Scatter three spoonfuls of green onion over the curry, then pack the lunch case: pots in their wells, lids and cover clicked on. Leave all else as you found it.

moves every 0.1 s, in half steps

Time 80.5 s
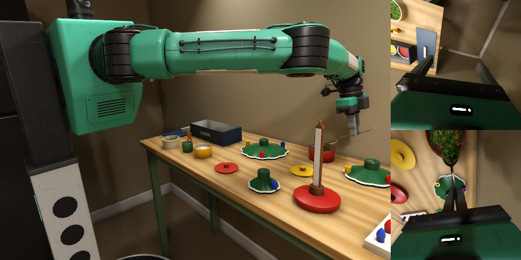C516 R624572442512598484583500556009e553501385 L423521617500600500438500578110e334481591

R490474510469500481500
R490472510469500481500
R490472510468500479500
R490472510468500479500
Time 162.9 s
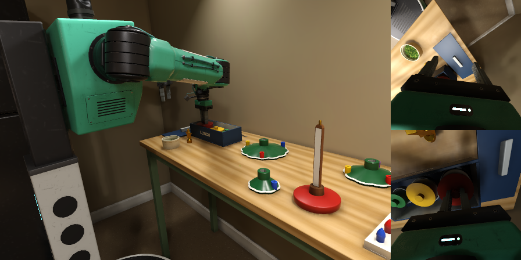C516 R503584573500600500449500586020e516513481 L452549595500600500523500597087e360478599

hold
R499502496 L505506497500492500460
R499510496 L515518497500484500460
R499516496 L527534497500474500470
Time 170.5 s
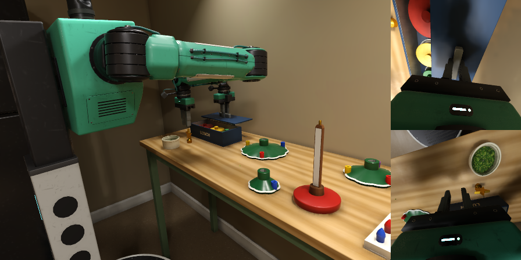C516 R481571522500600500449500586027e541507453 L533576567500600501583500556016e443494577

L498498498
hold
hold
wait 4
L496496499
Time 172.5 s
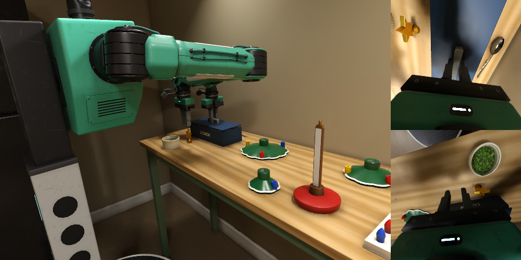C516 R481572523500600500449500586027e541507453 L516579557501600502584498555016e433491585

L498506498
L497506493
L496508491
L497508487
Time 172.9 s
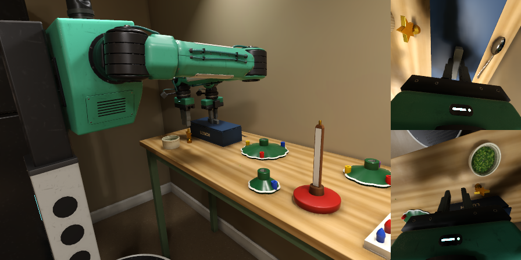C516 R481572523500600500449500586027e541507453 L516580556500600502584498555016e433491585

L499504487
L497504485
L495504487498502502500
hold
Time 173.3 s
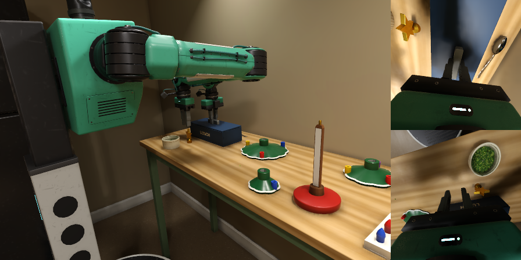C516 R481572523500600500449500586027e541507453 L516580555501600501583498555016e433492585

L496504491497502504500
L498512491
L496522491
L496530491
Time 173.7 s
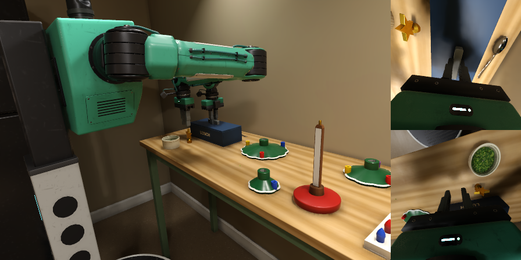C516 R480571523501600500449500586027e542507453 L516580556501600501583499555016e433492585

L496538491
L496540491
L496538491
L496528491
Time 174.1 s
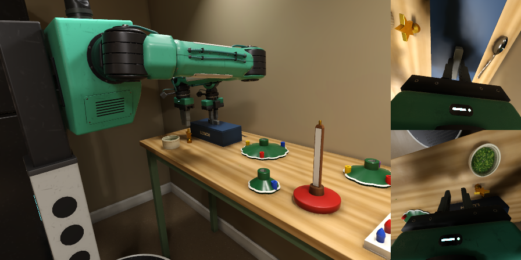C516 R480571522501600500449500586027e541507453 L516581556501600500583499555016e433493584

L496514489
L496502489e500494498
L496490489
L496488489
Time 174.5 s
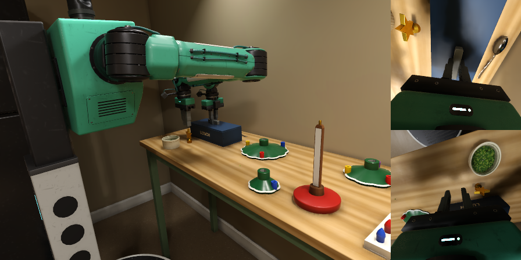C516 R481572523500600500449500586027e541507453 L516581555500600500583500555016e433492585

hold
hold
hold
hold
hold
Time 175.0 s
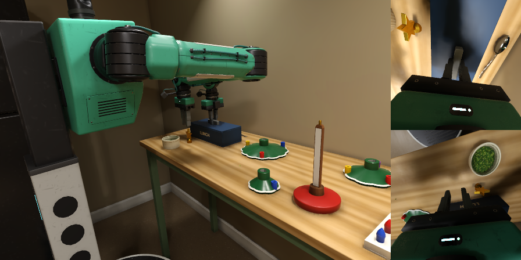C516 R481571523500600500449500586027e542507453 L516581555500600500584500555016e433492585

R498498498500500500540 L498494498
R498498498500500500540 L498500498500500500518
R498500498500500500537
R498500498 L498502498
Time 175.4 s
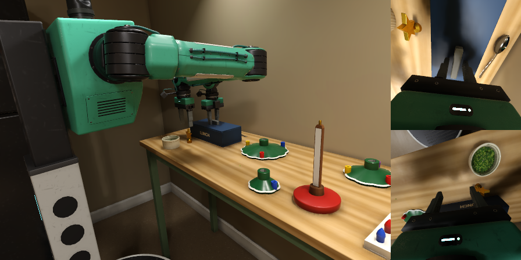C516 R481571523500600500449500586068e541507453 L516580554500600500584500555034e433492584

hold
L498500498
L498484500
L496464501500500500536
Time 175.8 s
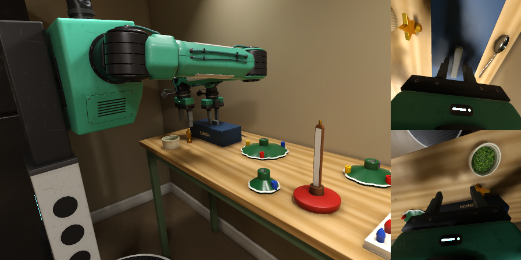C516 R481571523500600500449500586070e541507453 L516579555500600500584500555043e433492585

L488438510
L476420519e466456517
L453420539e448452526
L436432554
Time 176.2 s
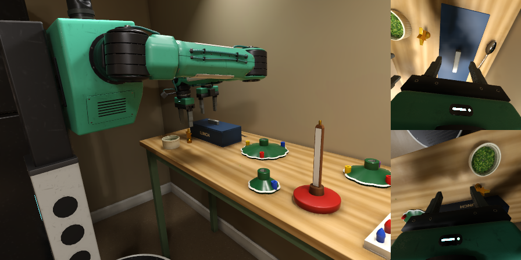C516 R481571522500600500449500586070e541507453 L509564561500600500584500555070e426483589

L428442562
L432446559
L447458546
L468474528e463488511
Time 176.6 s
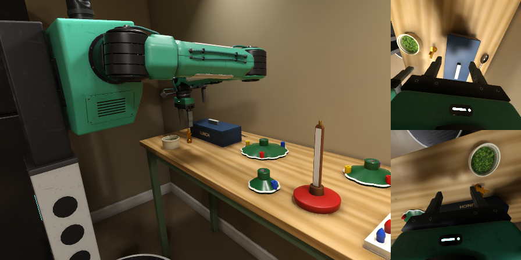C516 R480571523500600500449500586070e541507453 L496554572501600500584500554070e409479595

L485486511
L496494501
hold
hold
